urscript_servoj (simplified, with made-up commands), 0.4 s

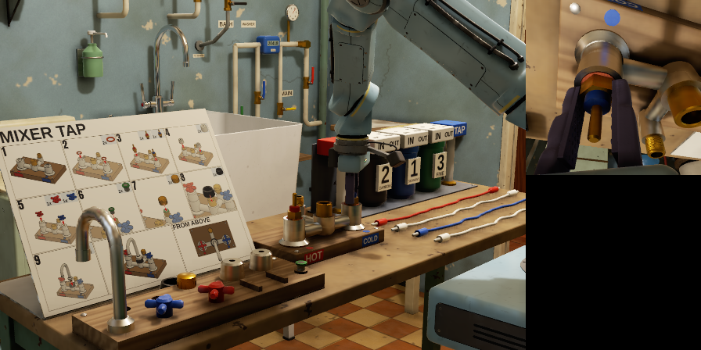R joints -25 48 -47 111 -115 -52 115, 536 -68 67, 0 0 -100, -43 90 0, 23. Torso joints 536. Base. Camera -325 1041 399, 69 -69 -20, -71 -71 0
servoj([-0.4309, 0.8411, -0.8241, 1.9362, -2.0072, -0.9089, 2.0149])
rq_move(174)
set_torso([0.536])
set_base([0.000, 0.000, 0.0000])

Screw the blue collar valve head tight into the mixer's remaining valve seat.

servoj([-0.4793, 0.8980, -0.9112, 1.9101, -1.9090, -0.9919, 2.6809])
rq_move(205)
set_base([0.000, 0.000, 0.0001])
